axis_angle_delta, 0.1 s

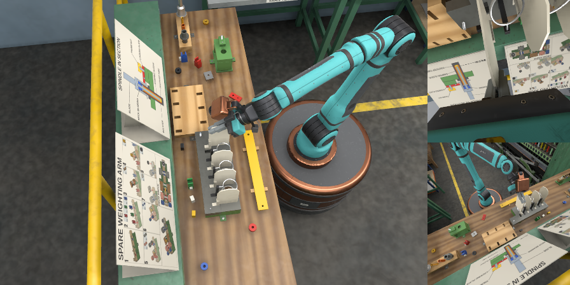R 635 -88 1058, 75 -34 -56, 41 91 0, 3. Camera 975 458 2227, -24 -38 -89, -85 53 0

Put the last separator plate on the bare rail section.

position: 0.0 0.0 -2.1; rotation: 0.38 0.91 0.15 0.2; gripper: 0.0
